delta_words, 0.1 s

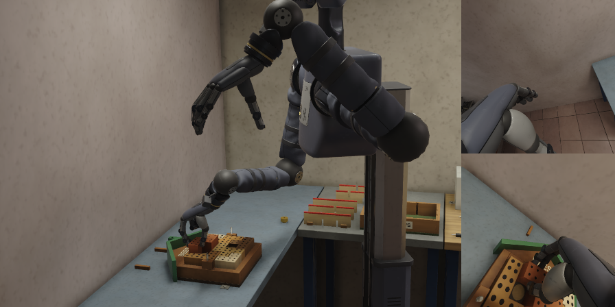R -136 701 1723, 0 100 3, -93 -1 36, 25, tips 14 25 124, 24 65 126, 6 66 125, -10 42 56, -22 42 51. L -11 229 1145, 0 100 0, 100 0 6, 96, tips 15 12 123, 21 -106 124, 4 -106 125, -13 -107 122, -28 -104 102. Base. Camera 797, -1 24 97, 100 4 0

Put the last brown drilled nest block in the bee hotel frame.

R down 5 away 1 tipaway 0 close 15t503525492i498486496m499490496r500500500l501499501 L right 0 B500500500
